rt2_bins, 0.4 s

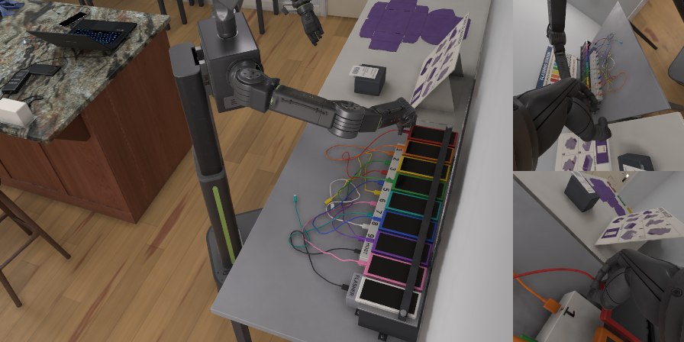R 610 -190 100, 5 -3 -100, 59 81 0, 0, tips 18 32 90, 16 44 91, 5 37 55, -9 34 49, -18 34 44. L 401 181 316, 34 -6 -94, 18 98 0, 15, tips 14 -20 91, 14 -59 92, 6 -37 62, -8 -34 56, -17 -33 50. Base. Camera -86 -1458 1370, 8 70 -71, 97 -22 -11

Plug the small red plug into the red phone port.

0 126 131 127 128 128 128 202 127 118 128 127 138 129 128 128 131 128 128 128 128 128 130 128 128 128 128 128 128 207 128 128 128 128 128 128 128 128 128 128 128 128 128 128 128 128 128 128
